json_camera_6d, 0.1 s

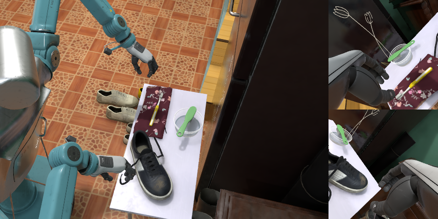R -143 208 1085, 7 59 80, 98 -18 4, 36, tips 15 22 124, 21 72 126, 4 72 125. L -78 -147 1396, 4 64 77, -95 -21 22, 25, tips 15 -27 124, 21 -67 125, 4 -66 125. Camera 1807, 6 -61 -79
{"right": {"position": [-0.143, 0.208, 1.085], "rotation": [-0.169, -0.786, 0.595, 0.983, -0.180, 0.042], "gripper": 0.036, "thumb": [0.015, 0.022, 0.124], "index": [0.021, 0.072, 0.126], "middle": [0.004, 0.072, 0.125]}, "left": {"position": [-0.078, -0.147, 1.396], "rotation": [-0.302, 0.743, -0.598, -0.952, -0.210, 0.221], "gripper": 0.025, "thumb": [0.015, -0.027, 0.124], "index": [0.021, -0.067, 0.125], "middle": [0.004, -0.066, 0.125]}}

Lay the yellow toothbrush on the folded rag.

{"right": {"position": [-0.143, 0.208, 1.085], "rotation": [-0.169, -0.785, 0.596, 0.983, -0.180, 0.042], "gripper": 0.035, "thumb": [0.015, 0.021, 0.124], "index": [0.022, 0.072, 0.125], "middle": [0.004, 0.071, 0.125]}, "left": {"position": [-0.080, -0.155, 1.395], "rotation": [-0.304, 0.742, -0.598, -0.952, -0.215, 0.217], "gripper": 0.025, "thumb": [0.016, -0.026, 0.124], "index": [0.021, -0.066, 0.125], "middle": [0.004, -0.066, 0.125]}}
